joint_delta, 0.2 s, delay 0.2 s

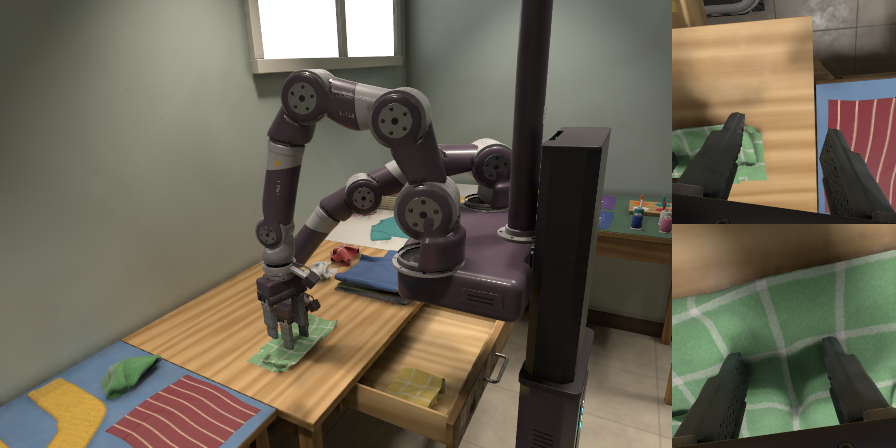R joints -33 87 14 37 0 41 32, 492 90 794, 0 0 -100, -2 100 0, 59. L joints 15 16 47 102 0 14 -30, 356 269 972, 1 0 -100, 25 97 0, 60. Torso joints 831. Base. Camera -233 898 1485, 54 -78 -32, -83 -55 -7

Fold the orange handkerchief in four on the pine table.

R500502500500500499501490 L500500500500500501500500 B500500500
